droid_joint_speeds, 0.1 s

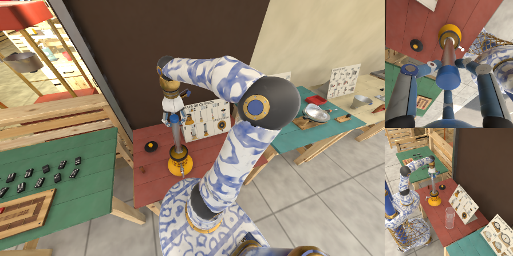R joints 102 20 103 108 -20 76 -153, 400 -89 440, 2 1 -100, -94 35 -1, 34, tips 0 -25 145, 22 9 146, -23 11 146. Torso joints 571. Base. Camera 3 104 874, 54 -40 -74, -60 -80 0

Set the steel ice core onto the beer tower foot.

[-0.12, 0.00, -0.14, 0.05, 0.01, -0.06, 0.01, 0.87, 0.000, 0.000, 0.000, 0.000, 0.000, 0.000, 0.000, 0.000, 0.000, 0.000, 0.000, 0.000, 0.00]
